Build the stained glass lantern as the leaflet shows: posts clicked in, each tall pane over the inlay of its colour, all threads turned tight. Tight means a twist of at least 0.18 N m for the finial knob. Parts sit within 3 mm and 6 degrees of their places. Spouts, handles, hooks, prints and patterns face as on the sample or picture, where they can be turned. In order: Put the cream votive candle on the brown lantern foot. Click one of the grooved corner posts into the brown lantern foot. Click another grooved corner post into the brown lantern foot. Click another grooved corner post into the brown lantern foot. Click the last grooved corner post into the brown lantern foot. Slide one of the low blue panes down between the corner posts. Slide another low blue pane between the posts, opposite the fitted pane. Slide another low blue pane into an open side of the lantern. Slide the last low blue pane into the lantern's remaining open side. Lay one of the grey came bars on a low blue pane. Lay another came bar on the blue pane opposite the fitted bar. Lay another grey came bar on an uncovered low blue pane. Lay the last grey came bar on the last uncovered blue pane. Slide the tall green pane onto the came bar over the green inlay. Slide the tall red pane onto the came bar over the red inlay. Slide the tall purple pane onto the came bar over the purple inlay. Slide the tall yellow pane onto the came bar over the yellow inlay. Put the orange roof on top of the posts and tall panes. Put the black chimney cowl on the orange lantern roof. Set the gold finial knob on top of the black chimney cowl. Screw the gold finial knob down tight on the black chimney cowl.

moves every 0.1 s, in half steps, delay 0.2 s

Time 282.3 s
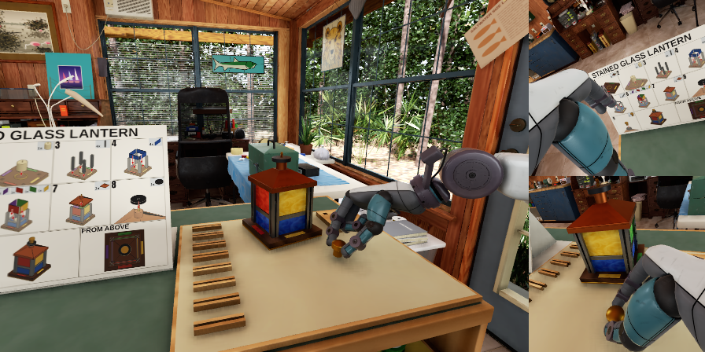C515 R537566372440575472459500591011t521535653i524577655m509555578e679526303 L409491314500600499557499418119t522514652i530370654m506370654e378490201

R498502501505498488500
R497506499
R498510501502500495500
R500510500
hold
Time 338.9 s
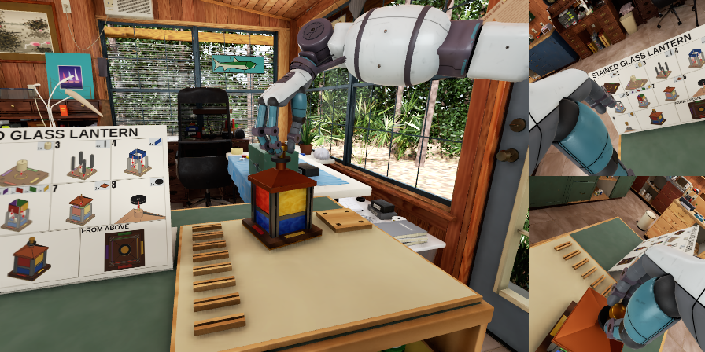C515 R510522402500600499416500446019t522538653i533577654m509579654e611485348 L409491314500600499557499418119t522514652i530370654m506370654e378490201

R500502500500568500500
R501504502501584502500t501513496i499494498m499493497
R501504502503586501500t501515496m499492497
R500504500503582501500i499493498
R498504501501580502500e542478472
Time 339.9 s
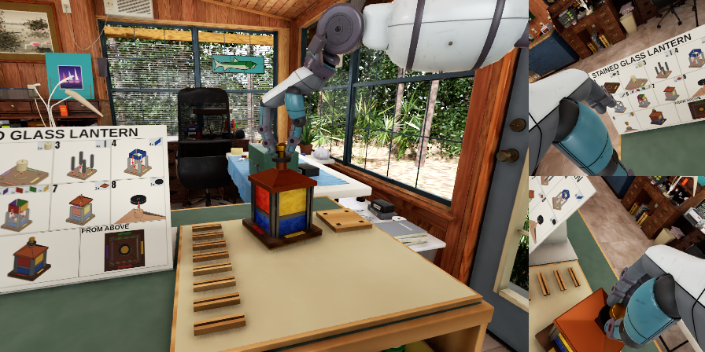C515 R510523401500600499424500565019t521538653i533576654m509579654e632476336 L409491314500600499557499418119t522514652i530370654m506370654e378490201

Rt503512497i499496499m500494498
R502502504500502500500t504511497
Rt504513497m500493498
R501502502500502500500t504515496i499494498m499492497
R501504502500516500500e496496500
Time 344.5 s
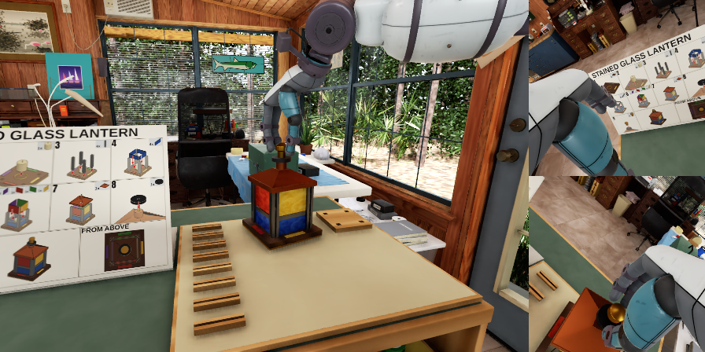C515 R510522402500600500450500587037t522529653i534587654m509586654e630469334 L409491314500600499557499418119t522514652i530370654m506370654e378490201

Rt500503500i500496500m500495500
Rt500499500i499500500m500498500
R500502500499516498500t500507498i499497499m499495498
R500504500499538498500t501515496i499493498m499492497e478478500
R499504498500562500500t502519494i499491497m499491496
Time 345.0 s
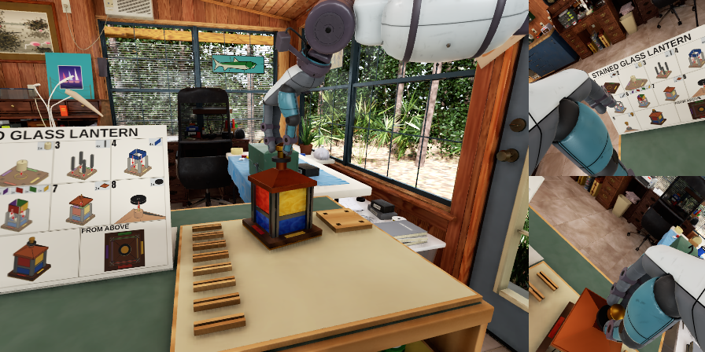C515 R509522402499600500451500587022t522536653i534578655m509578655e629469334 L409491314500600499557499418119t522514652i530370654m506370654e378490201

R500504500500582500500
R500504500501580497500t505518494i498491497m500490496
R498502501501562497500t507518495
R499502503501536497500t509518495
Rt511518496
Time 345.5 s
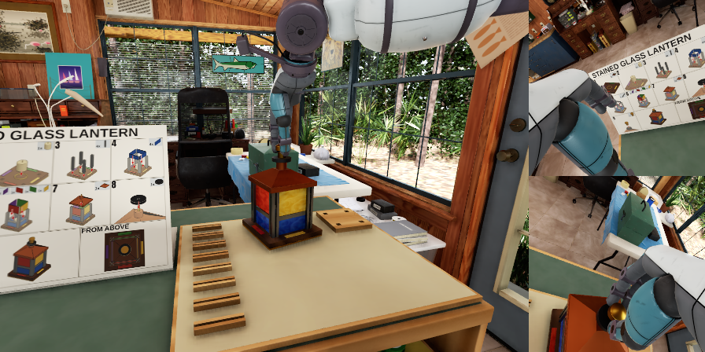C515 R510523401499600499505501600017t516539652i534576654m509577654e617459334 L409491314500600499557499418119t522514652i530370654m506370654e378490201

hold
R501502502500502500500t512519495m499490496
R500502500
Rt513519495
Rt511516496i498493498m499491497
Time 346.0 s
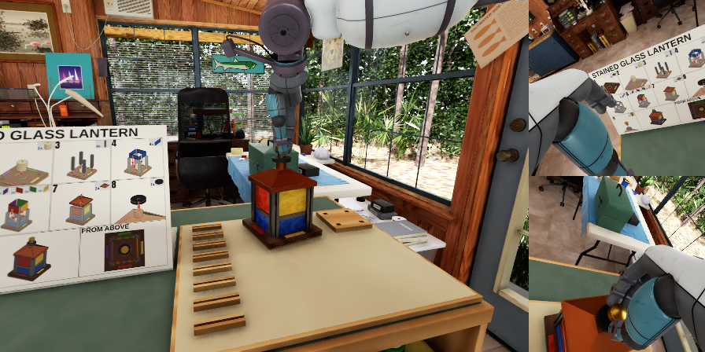C515 R509523402500600500521501598017t516538652i534575654m510577654e611456334 L409491314500600499557499418119t522514652i530370654m506370654e378490201

R500502500500494500500t504507499i499497499m500496499
R500502500500488500500t499500500i500501500m500501500
R501502502500490500500t499500500
Rt499500500m500501500
R500500500t499500500i500501500m500501500
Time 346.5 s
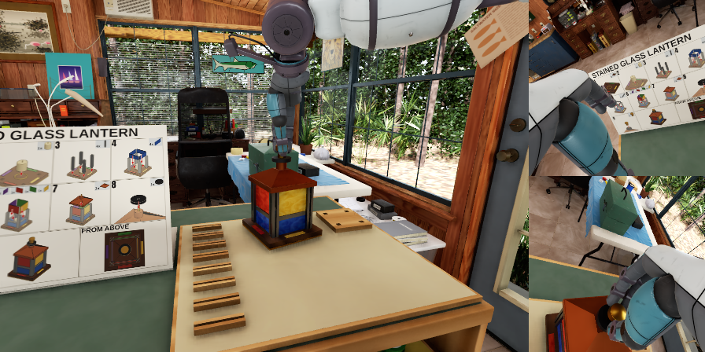C515 R510523402500600500515500599020t517537653i534577654m509578654e613456334 L409491314500600499557499418119t522514652i530370654m506370654e378490201

R500498500t499498499i500502500m500503500
R500484500t501494500i500507500m500508500e503502501
R502464499t504490500i500511500m500510500
R507446496500490500500t504489500i500512500m500511500
R513432491500478500500t504492500i500509500m500508500
R531436482500472500500
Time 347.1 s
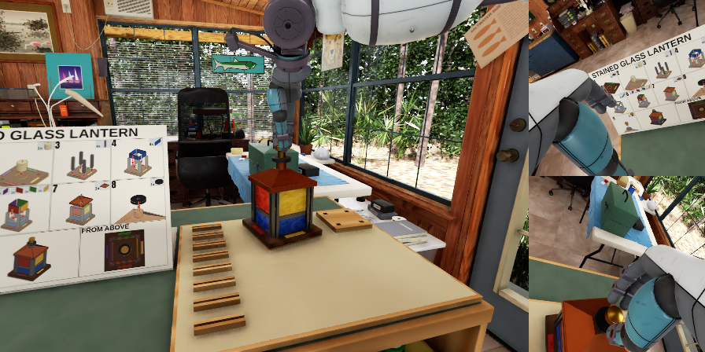C515 R510519402500600500515500599033t517531653i534584654m509585654e614456334 L409491315500600499557499418119t522514652i530370654m506370654e378490201

R552452470500470500500
R568474462500468500500
R574490459500468500500
R568498462498470501500
R561500466497474499500e577562483
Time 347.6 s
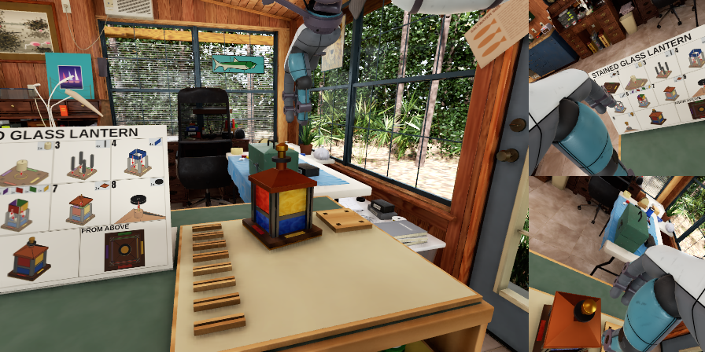C515 R518506397500600500492500600049t521523653i534592654m509593654e631459328 L409491314500600499557499418119t522514652i530370654m506370654e378490201

R549500472499478498500
R535502480499484498500
R517500489
R505500497497498499500
R500500500
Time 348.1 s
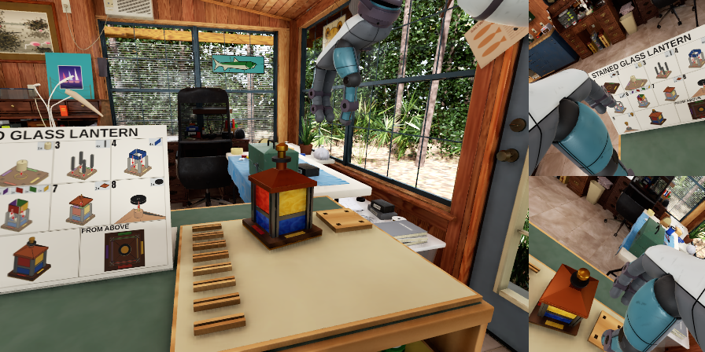C515 R535505387500600501467499594050t521523653i534592654m509593654e650474323 L409491314500600499557499418119t522514652i530370654m506370654e378490201

hold
hold
hold
hold
hold
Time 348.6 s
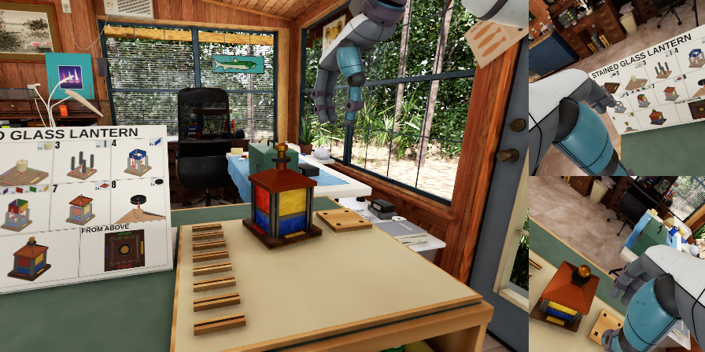C515 R536505386500600500466500594050t521523653i534592654m509593654e651474322 L409491314500600499557499418119t522514652i530370654m506370654e378490201

hold
hold
hold
hold
hold
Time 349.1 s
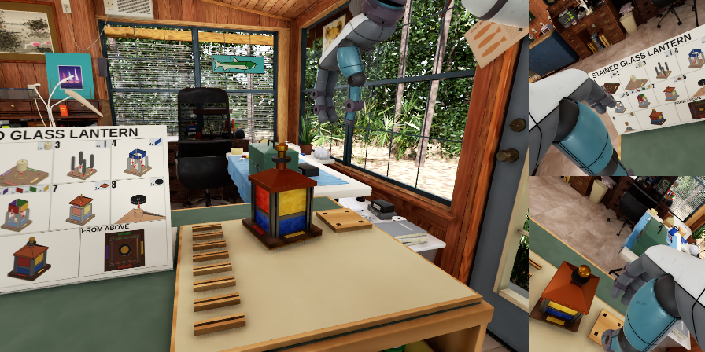C515 R536505386500600500466500594050t521523653i534592654m509593654e651474322 L409491314500600499557499418119t522514652i530370654m506370654e378490201

hold
hold
hold
hold
hold
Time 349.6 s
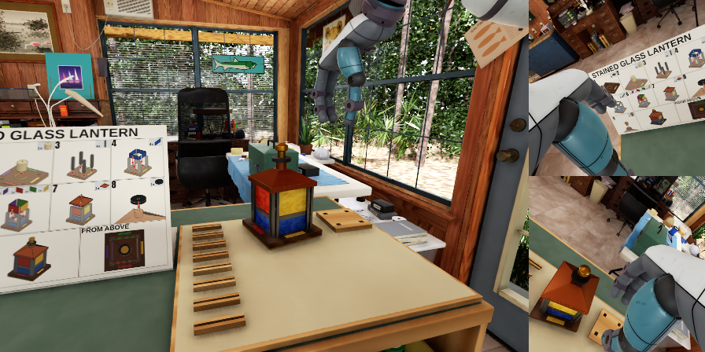C515 R536505386500600500466500594050t521523653i534592654m509593654e651474322 L409491314500600499557499418119t522514652i530370654m506370654e378490201

done
